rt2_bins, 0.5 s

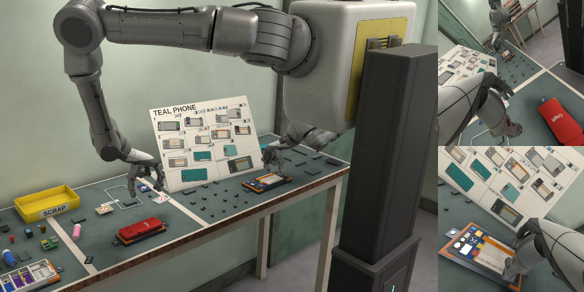R 406 -192 33, -5 7 -100, 100 -8 -5, 13, tips 16 30 122, 18 72 124, 7 47 80, -11 44 71. L 476 311 97, 0 0 -100, 3 100 0, 63, tips 12 -11 134, 25 -91 135, 6 -90 135, -11 -43 72. Base. Camera -518 901 697, 69 -62 -37, -66 -75 2

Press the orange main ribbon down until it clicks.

0 118 111 130 119 147 136 222 128 128 128 128 128 128 128 128 128 128 128 128 128 128 128 128 128 128 98 128 128 128 128 128 128 128 128 128 128 128 128 128 128 128
